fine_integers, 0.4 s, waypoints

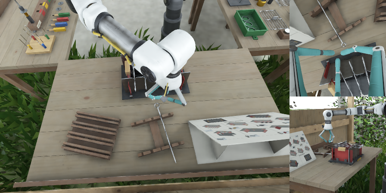R 566 -348 130, -1 0 -100, -94 -35 1, 21, tips 0 -17 168, 15 8 167, -15 9 167. Base. Camera 789 -513 697, -43 14 -89, 39 92 -4
56570,-34837,12985,25818,-17856,-111,2148,0,-1743,16767,1463,839,16738,-1486,852,16709,0,0,0

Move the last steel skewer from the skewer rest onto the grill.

61870,-37303,9351,30106,-8926,46,2189,0,-1740,16773,1474,839,16730,-1498,850,16701,-7,10,1
